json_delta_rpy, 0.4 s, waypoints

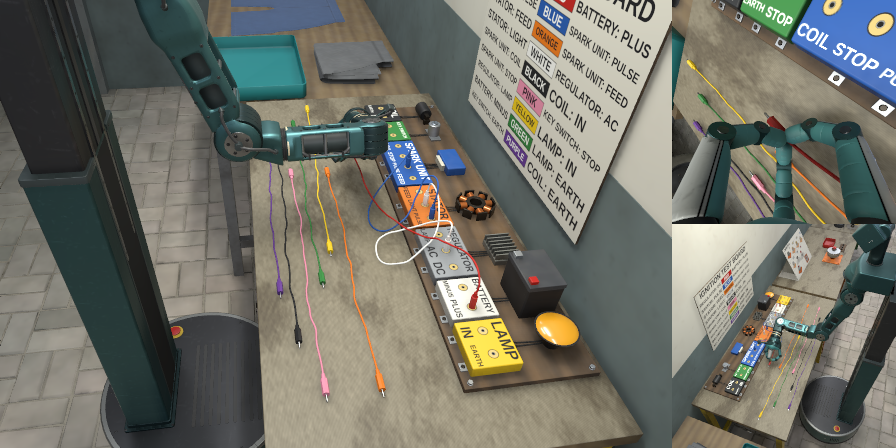R 445 190 52, -1 55 -84, 4 -83 -55, 1, tips 0 -6 133, 9 5 137, -9 5 136. Base. Camera 233 -894 755, 13 75 -65, 99 -14 3

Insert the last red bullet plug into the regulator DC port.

{"arm": {"position": {"x": -55.5, "y": -36.6, "z": 48.8}, "rotation": {"roll": -9.4, "pitch": -5.0, "yaw": 6.5}, "grip": 0.00, "thumb": {"thumb_x": 0.0, "thumb_y": 7.5, "thumb_z": -4.5}, "index": {"index_x": -16.5, "index_y": -9.5, "index_z": -13.9}, "middle": {"middle_x": 16.0, "middle_y": -9.5, "middle_z": -13.9}}}
